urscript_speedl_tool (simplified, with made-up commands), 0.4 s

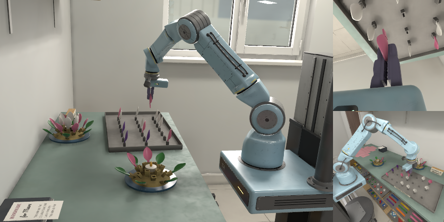R -63 344 1480, -6 99 9, -100 -5 -8, 2. Base. Camera 508, 1 27 96, 100 -4 0

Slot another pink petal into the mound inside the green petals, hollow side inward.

speedl(in_tool([0.263, 0.050, -0.047, 0.19, -0.12, -0.21]), a=5)
rq_move(255)
set_base([0.000, 0.000, 0.000])
